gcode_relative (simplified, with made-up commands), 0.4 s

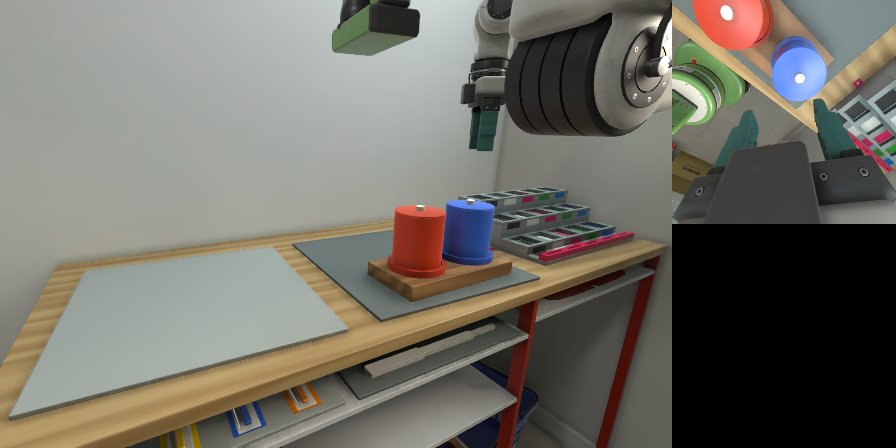R 640 -168 291, 0 0 -100, 87 -50 0, 65. Base. Camera 65 364 316, 90 -34 -26, -35 -94 2

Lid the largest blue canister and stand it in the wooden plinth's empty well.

G91 G1 X-0.8 Y0.1 Z0.8 A-0.1 B-0.4 C0.0 S94.0
